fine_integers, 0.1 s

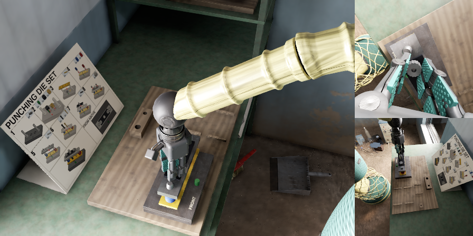R 623 -11 184, 0 0 -100, 77 -64 0, 25. Camera 354 597 1080, 27 -64 -72, -93 -37 -1
62258,-1064,18401,28465,13280,-30,2459

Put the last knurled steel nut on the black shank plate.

62274,-1071,18384,28203,13839,-33,3476
